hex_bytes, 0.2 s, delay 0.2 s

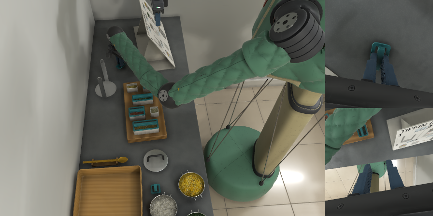R -28 816 1089, 0 100 0, -14 0 99, 30. L -249 1187 1193, 1 100 0, -76 0 65, 11. Base. Camera 2017, 0 81 59, 100 1 0

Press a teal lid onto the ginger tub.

800800800800800800BAA86672063C7F880B8B4FFF800800800
